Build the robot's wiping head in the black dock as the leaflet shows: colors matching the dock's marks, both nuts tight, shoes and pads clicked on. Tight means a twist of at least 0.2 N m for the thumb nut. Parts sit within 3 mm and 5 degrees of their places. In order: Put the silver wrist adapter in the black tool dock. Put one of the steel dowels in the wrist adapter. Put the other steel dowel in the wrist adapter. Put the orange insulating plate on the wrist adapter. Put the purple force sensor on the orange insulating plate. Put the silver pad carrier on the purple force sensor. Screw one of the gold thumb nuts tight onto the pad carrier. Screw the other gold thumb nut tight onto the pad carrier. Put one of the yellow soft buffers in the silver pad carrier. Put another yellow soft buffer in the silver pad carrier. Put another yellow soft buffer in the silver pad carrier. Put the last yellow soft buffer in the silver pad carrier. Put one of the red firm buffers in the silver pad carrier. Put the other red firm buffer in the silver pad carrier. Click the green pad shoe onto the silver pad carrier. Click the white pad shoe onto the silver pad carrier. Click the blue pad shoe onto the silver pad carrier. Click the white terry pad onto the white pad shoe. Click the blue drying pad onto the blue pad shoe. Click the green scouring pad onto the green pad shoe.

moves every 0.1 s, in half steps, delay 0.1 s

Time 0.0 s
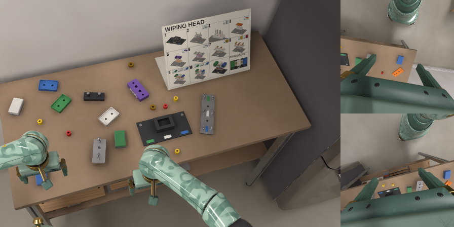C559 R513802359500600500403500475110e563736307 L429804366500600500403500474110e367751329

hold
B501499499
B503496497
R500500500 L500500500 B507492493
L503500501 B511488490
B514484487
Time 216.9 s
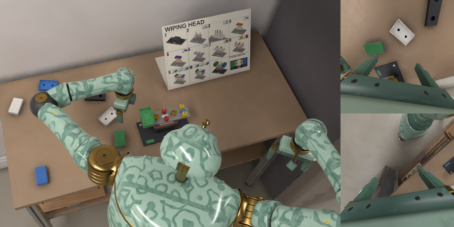C559 R628802387500600500405499530110e642735316 L482853459501600500532500595101e417797424

L443544519500544500500
L448548517503540501500
L464548512503530501500
L481540508500522500500
L494524502500512500500
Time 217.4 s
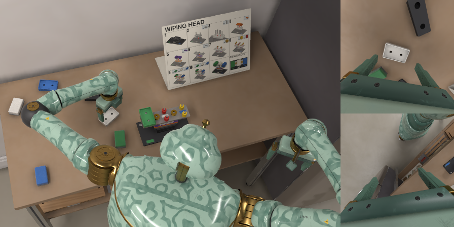C559 R628802387500600500405500530110e642735316 L469865463500600500562500579101e413800419

L500510500
hold
hold
L496518495
L493536494
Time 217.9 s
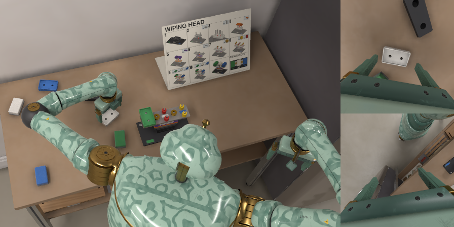C559 R628802387500600500405500530110e642735316 L469867464501600500565500576101e413801419

L493542494500498500500
L497536497
L500520500
L502506499
hold
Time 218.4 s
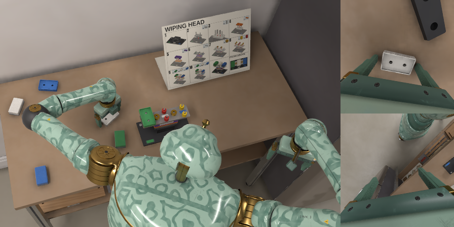C559 R628802387500600500405500530110e642735316 L468876463500600500564500577101e413803419

L500498500500500500460
L500500500500500500460
L500500500500500500460
L499500498500500500490
L500500500500500500490
L500500500500500500490
hold
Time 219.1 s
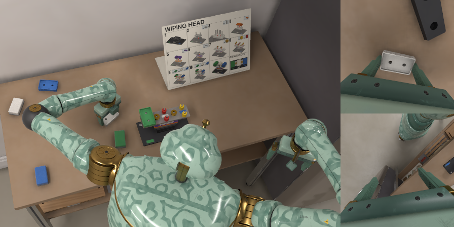C559 R628802387500600500405500530110e642735316 L468876463500600500564500577079e413803419

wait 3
L499472498500496500500
L499442498500490500500
L499412498500482500500
L501398497500474500500
L514392498500468500500
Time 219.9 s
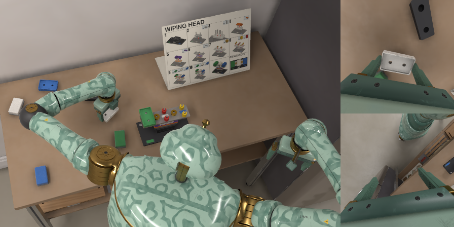C559 R628802387500600500405500530110e642735316 L468860462501600501554499584079e412798417

L529396497498462501500
L553412493498460501500
L575434489498460501500
L592458488498460501500e556480564
L601478487500458500500
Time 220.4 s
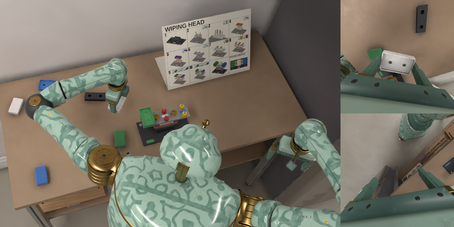C559 R628802387500600500405500530110e642735316 L483840461500600500522500598079e420793427

L603492488500458500500
L604500486499460498500
L607504487499460498500
L607506487499462498500
L607508487499466498500
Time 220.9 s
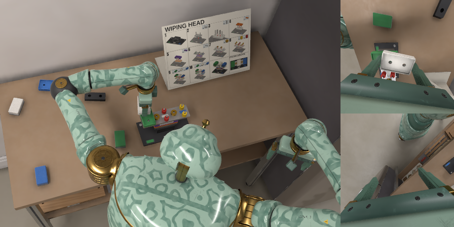C559 R628802387500600500405500530110e642735316 L510840458499600500486500599079e440789443

L599510488501470497500
L576516491501476497500
L550522495501484497500
L524516497
hold
